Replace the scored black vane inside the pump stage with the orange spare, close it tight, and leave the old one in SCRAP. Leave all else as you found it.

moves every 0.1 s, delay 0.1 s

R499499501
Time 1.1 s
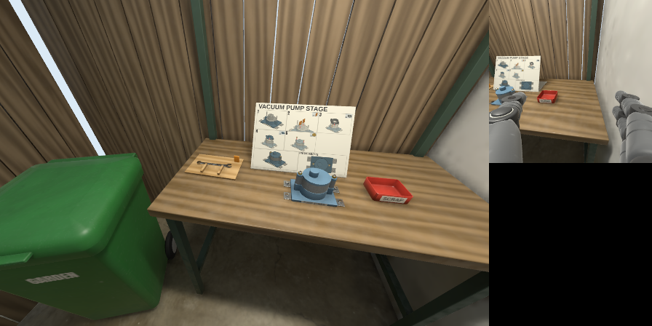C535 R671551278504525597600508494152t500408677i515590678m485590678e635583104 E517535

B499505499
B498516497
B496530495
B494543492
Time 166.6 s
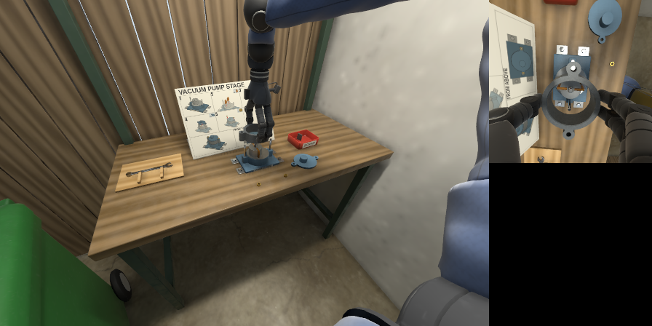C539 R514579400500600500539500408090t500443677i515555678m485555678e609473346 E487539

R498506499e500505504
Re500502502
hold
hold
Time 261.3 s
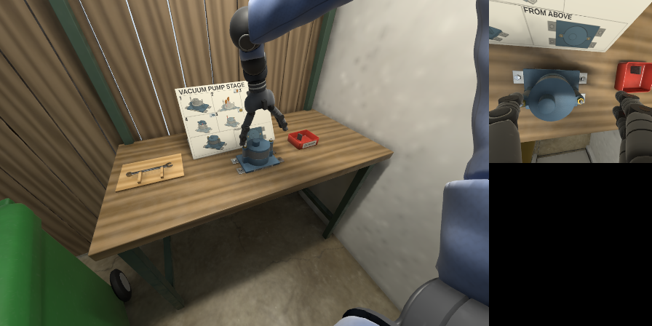C539 R520584407520598508591479537152t500407676i515591678m485591678e588458343 E487539

R493489491
R495486476t500500499
R508495474t500499499
R519507481t500498499
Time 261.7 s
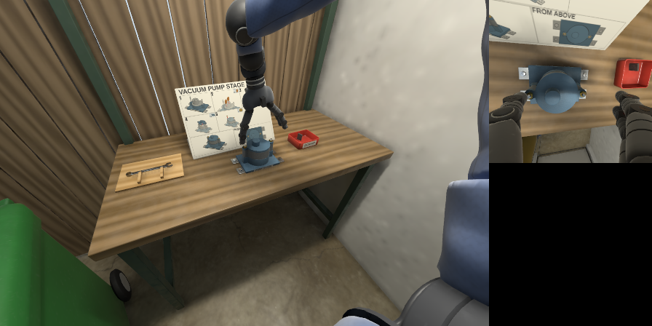C539 R520581400521597509590477537152t500409677i515591678m485591678e591456340 E487539

R514511495
R501508505
R492504504
R489500500
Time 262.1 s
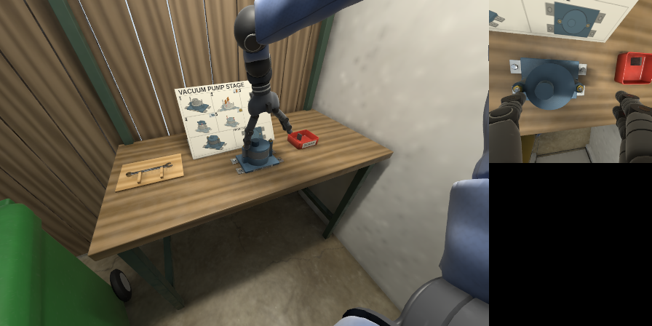C539 R522585399520598508590478538152t500409677i515591678m485591678e593458341 E487539

R489500504
R490500508
R494500511e489501504
R498499512
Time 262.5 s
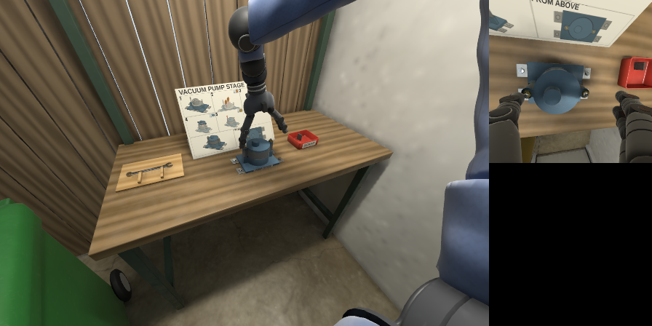C539 R519585402520598508590479538152t500404675i515591678m485591678e589458343 E487539

R503499509t500504502
R505498507t500505503
R502496507t500506503
R497493505t500507503
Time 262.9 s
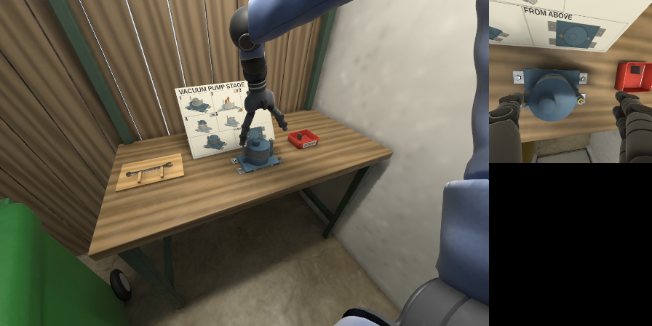C539 R520584406520598508591479537152t500408677i515591678m485591678e588458343 E487539

R493488491t500502501
R495486476t500499499
R508495474
R519507481
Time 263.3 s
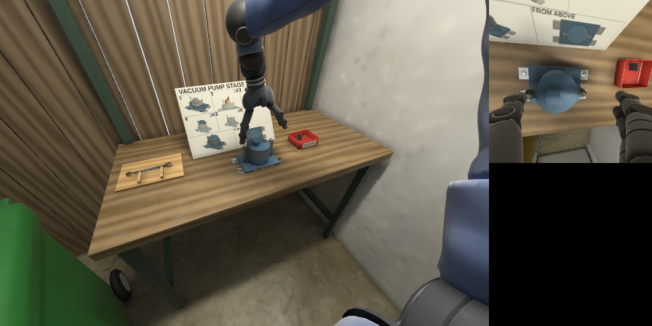C539 R520581400521597509590477537152t500409677i515591678m485591678e591456340 E487539

R513511495
R501508505
R492504505e491501506
R489500500
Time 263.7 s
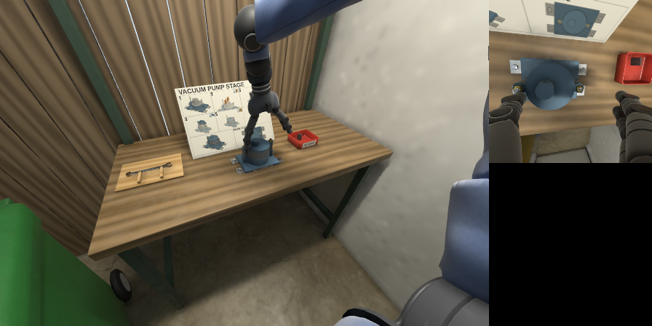C539 R522585399520598508590478537152t500410677i515591678m485591678e593457341 E487539

R489500503
R490500508t500497499
R494500512
R498500512
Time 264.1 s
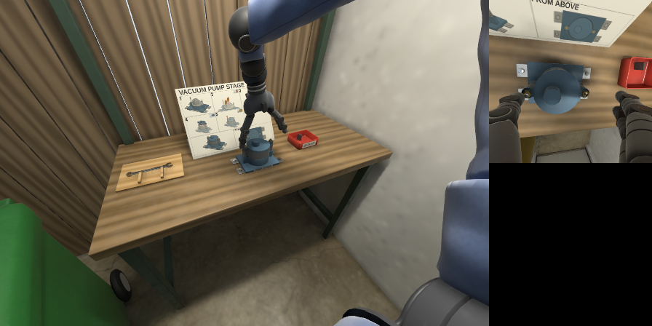C539 R519585402520598508590479538152t500404675i515591678m485591678e589458343 E487539

R503499509t500503502
R505498506t500504502
R502495507t500506503
R496492505t500507503
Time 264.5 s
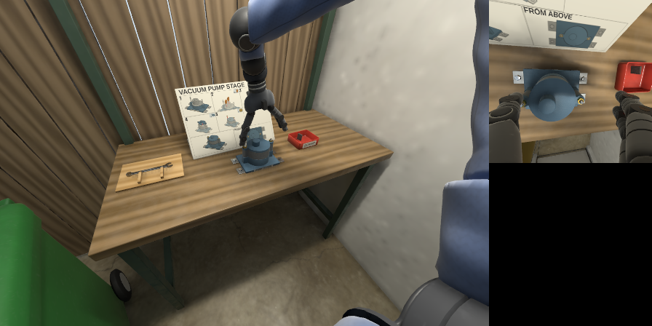C539 R520585407520598508591478537152t500407676i515591678m485591678e589459343 E487539

R490489490t500503501
R487486475t500500499
R491489479t500498499
hold
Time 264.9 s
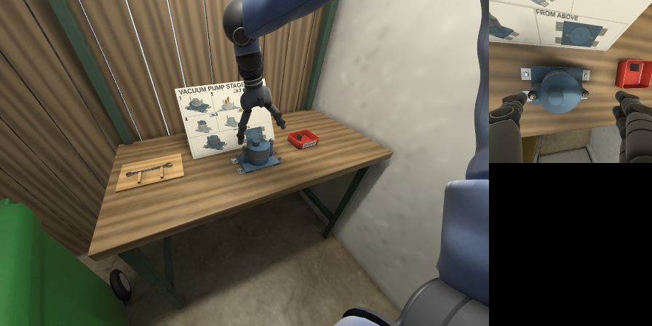C539 R516580400521597509590477536152t500409677i515591678m485591678e587456341 E487539

hold
R500500500
hold
hold
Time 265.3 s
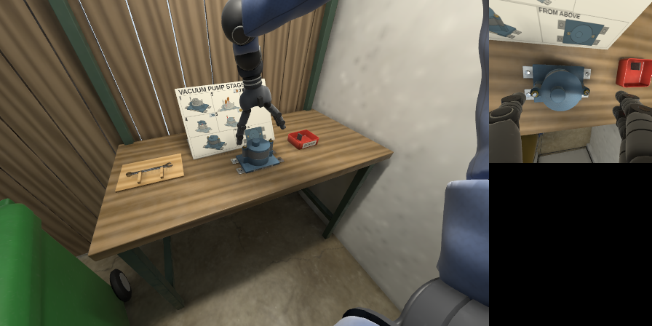C539 R516580400521597508590478537152t500408677i515591678m485591678e587456341 E487539

R489498495500503500500t500508500i500491500m500491500
R477499492500507500500t500512500i500488500m500488500e481500506
R466499490500511500500t500511499i500489499m500489499e472501508
R458498487500514500500t500509499i500490499m500490499e468503511
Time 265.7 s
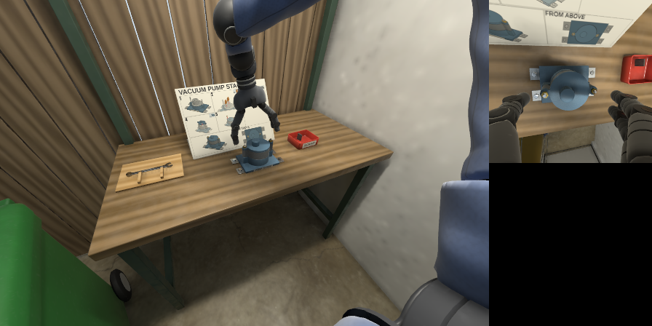C539 R507580398521598506594478527137t500419677i515579678m485579679e579455343 E487539

R454498485500515500500t500507500i500489500m500489500e465505512
R451498485500516501500t500507500i500488500m500488500e464507512
R451499484500517501500t500506500i500488500m500488500e464508512
R451499484500517501500t500507500i500488500m500488500e464509511
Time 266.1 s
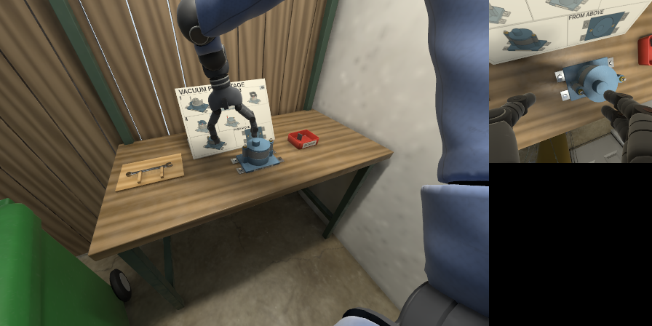C539 R486580391522598502598478503115t500428677i515565678m485565678e563457347 E487539

R450499484500516501500t500507500i500488500m500488500
R450499485500516501500t500508500i500488500m500488500e460504503
R450498485500516501500t500509500i500495500m500495500e458498497
R450498484500516501500t500509500i500495500m500495500e461504500
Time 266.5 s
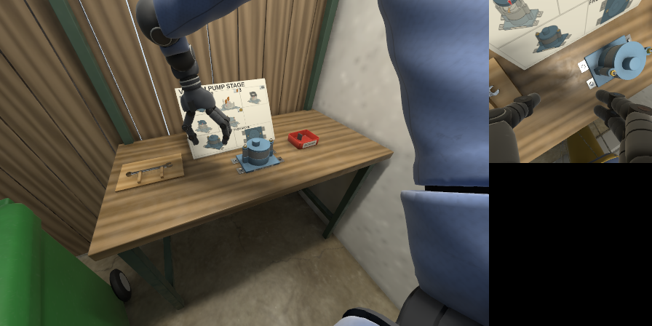C539 R464580385521598497595479478093t500437677i515552678m485552678e545458348 E487539

R451499484500517501500t500510500e465512506
R452500485500517501500t500499500i500499500m500499500e467515507
R451499485500516501500t500501500i500496500m500496500e464509500
R450499484500516501500t500503500i500499500m500499500e462505494
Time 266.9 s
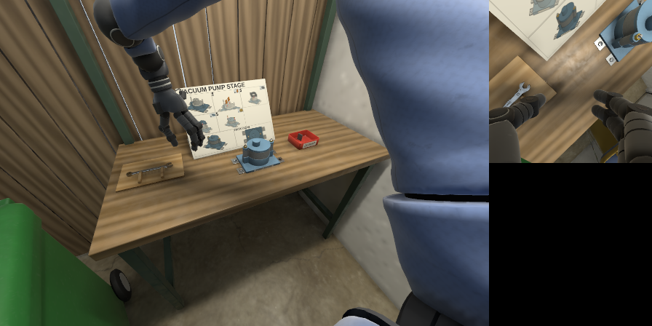C539 R442580378518598492586480454086t500442677i515550678m485550678e528462348 E487539

R450498483500517501500e464509497
R451498484500517501500t500505500i500501500m500501500
R451499486500516501500t500502500i500498500m500499500
R451499485500516502500t500502500i500501500m500501500e466513496
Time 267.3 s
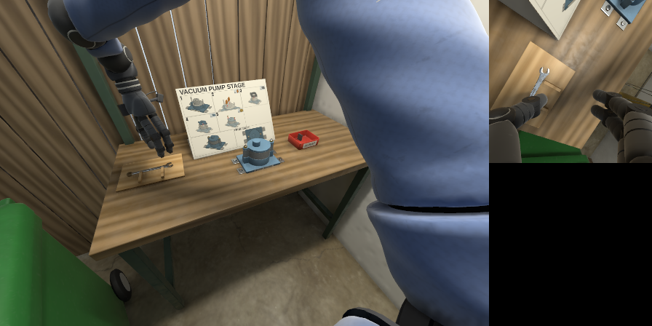C539 R420580372515598488572481433079t500448677i515549678m485549678e512467347 E487539

R451499484501517501500e466508490
R451498483501516501500e465513492
R451499484500516501500e466519496
R452502485500516502500e467522498
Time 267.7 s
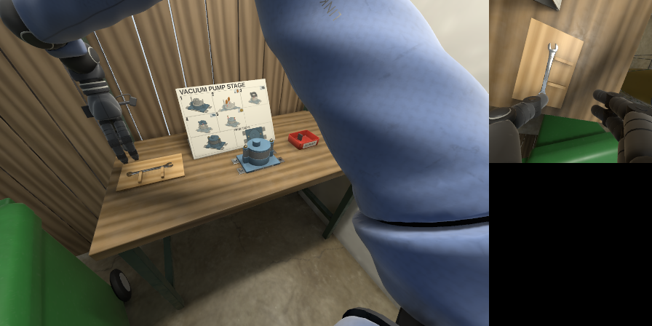C539 R399580365511598485552482417079t500448677i515550678m485550678e496471343 E487539

R459514487500514501500
R468527489500511501500
R482536494500506501500
R495537498501502501500
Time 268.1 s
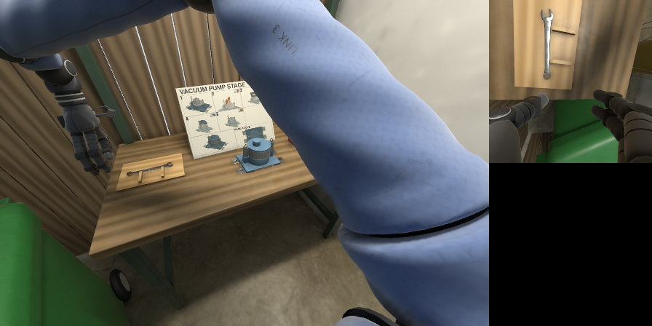C539 R384591361508598484538482409079t500449677i515550678m485550678e486483345 E487539

R501530499
R502519499
R501509499500500501500
hold
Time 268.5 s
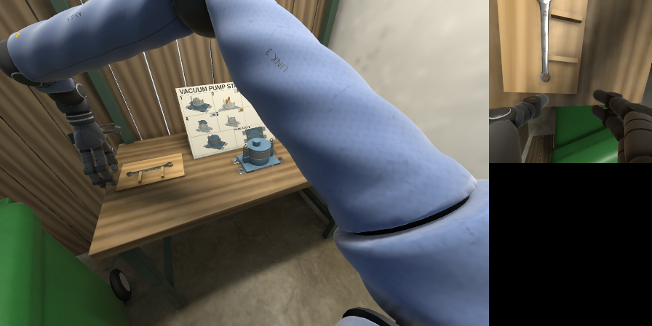C539 R384601361507598484538483409079t500449677i515550678m485550678e486489349 E487539

hold
R501499499
hold
hold
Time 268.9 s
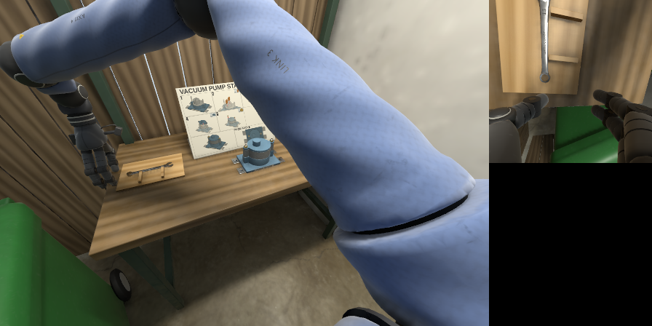C539 R384601361507599484538483409079t500449677i515550678m485550678e486489349 E487539

R501499500
R502500500
hold
hold
R501504499
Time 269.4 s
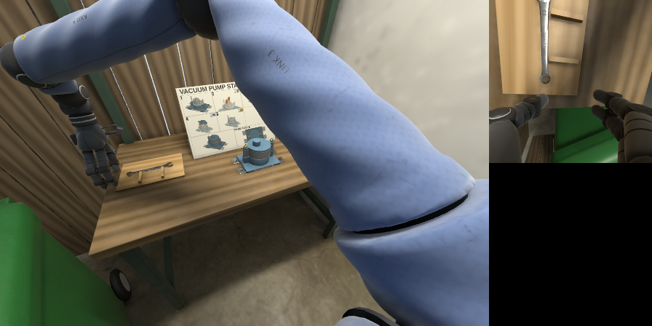C539 R385601361507599484538483409079t500449677i515550678m485550678e487489349 E487539

R503509499
R504510500
R503508500
R504506500
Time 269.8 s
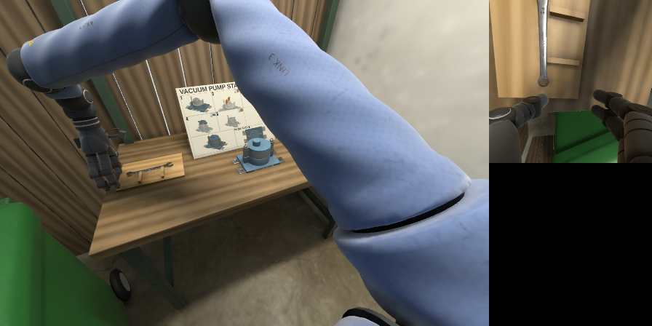C539 R386605361507598484538483409079t500449677i515550678m485550678e488492352 E487539

R506503501
R507500501
R507499501
R507499502
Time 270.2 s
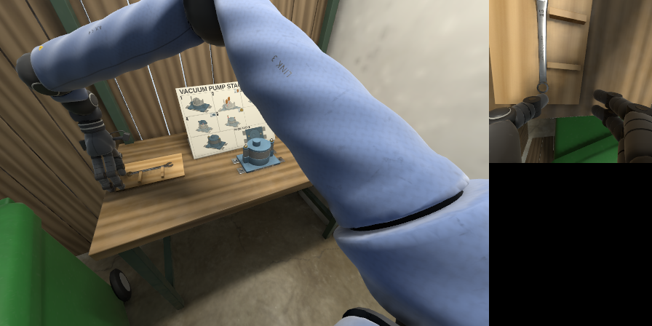C539 R388607362506599484538483409079t500449677i515550678m485550678e490492353 E487539

R507499502
R506499502
R506499502
R506499501
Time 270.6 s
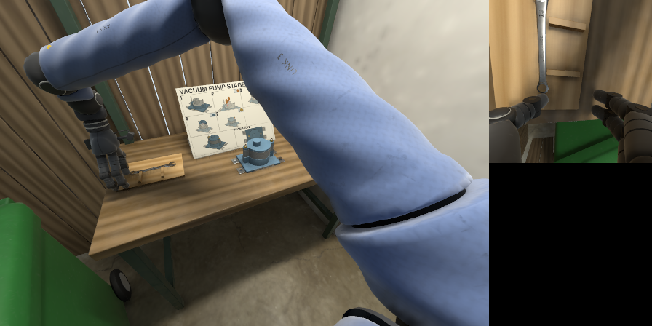C539 R391607363506599484538483409079t500449677i515550678m485550678e493491355 E487539

R506499501
hold
hold
R500499499
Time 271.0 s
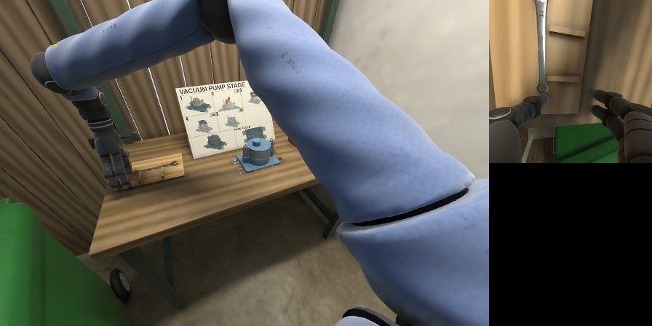C539 R393607364506599484538483409079t500449677i515550678m485550678e494491355 E487539

hold
R500498499t500504499i500496499m500496499
R499493499t500510491i500488487m500488487
R499487498t500512486i500488486m500488486
R499485499t500512484i500488485m500488485
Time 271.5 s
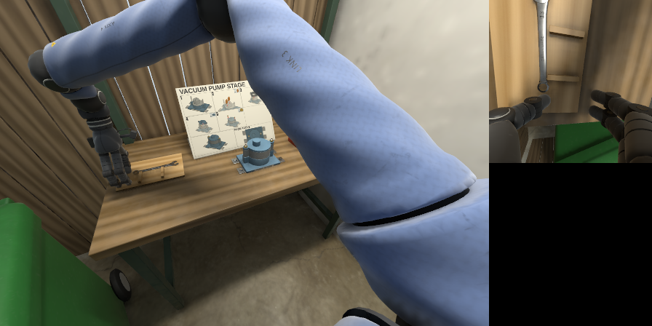C539 R392604364507598484538483409058t500458669i515538668m485538668e494490354 E487539

R500486501t500510490i500490492m500490492
R503491505501500500500i500490496m500490496
R506496509e504495499
R508499510502500501500t500502500i500495500m500494500e506497502
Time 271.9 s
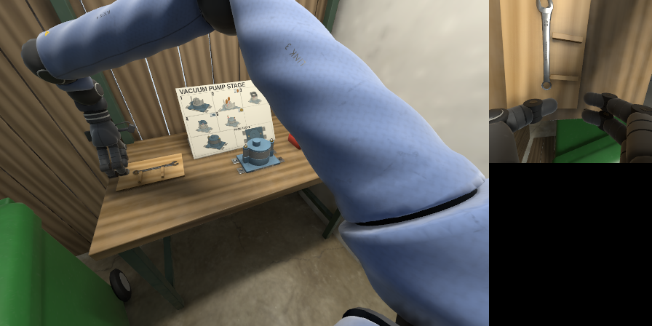C539 R394600366506599485538484409037t500468659i515527660m485527660e495487353 E487539

R508500510t500505500i500496500m500496500
R509500510t500506500
R508500510502500500500t500503499i500500499m500500499
R508501510t500504499i500498499m500498499
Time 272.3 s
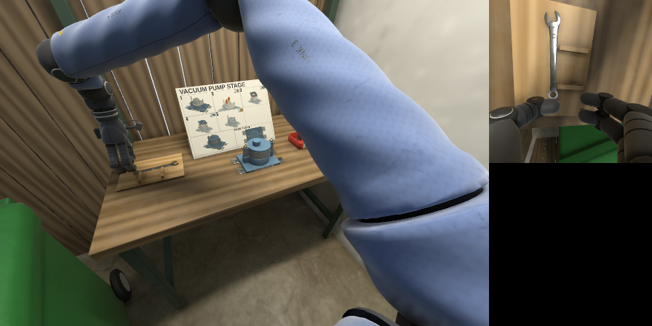C539 R397601371505599487538486409028t500473659i515524660m485524660e499486355 E487539

R508501510502500501500t500499500i500499500m500499500
R508501510502500501500t500501500i500497500m500497500
R508501509t500501501i500500501m500500501
R508500510502500501500t500502500m500501500
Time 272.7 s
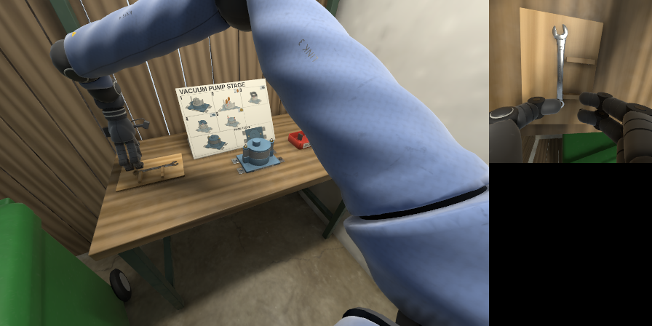C539 R401602376505599489538488408025t500474658i515522660m485522660e502486357 E487539

R508500510i500501500
R508501510502500500500
R506501508
R503500504501500500500
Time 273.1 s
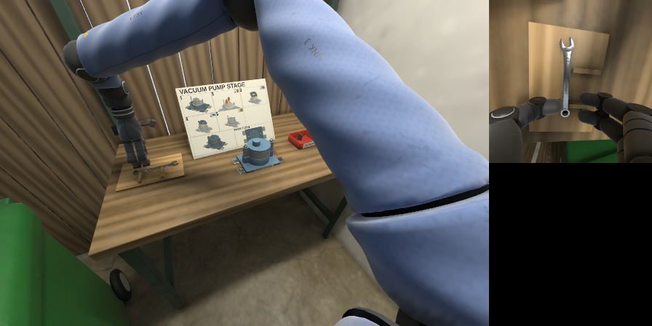C539 R404602381504600492538491408025t500475658i515523660m485523660e505486358 E487539

R501499501
hold
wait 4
R499499498
hold
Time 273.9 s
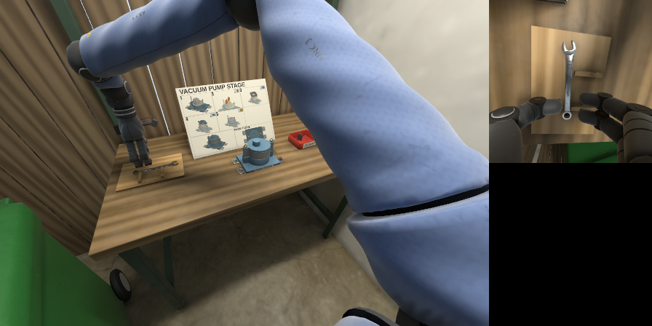C539 R404602381504600492538491408025t500476658i515523660m485523660e506486358 E487539

hold
hold
R500507500500499500500
R500514500500498501500
R500515500
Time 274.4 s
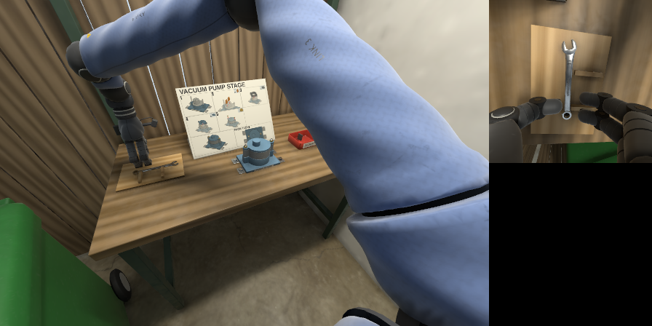C539 R404605382504600492540491409025t500476658i515523660m485523660e506488359 E487539

R501511499500499500500
R500508499
R500507499
R500507499
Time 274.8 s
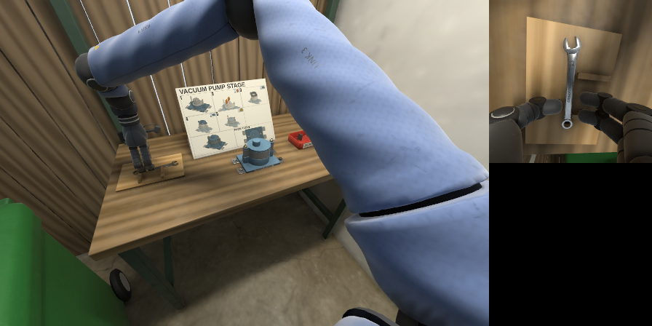C539 R405610382503600492541491409025t500476658i515523660m485523660e506490361 E487539

R500507499
R499504499
hold
hold
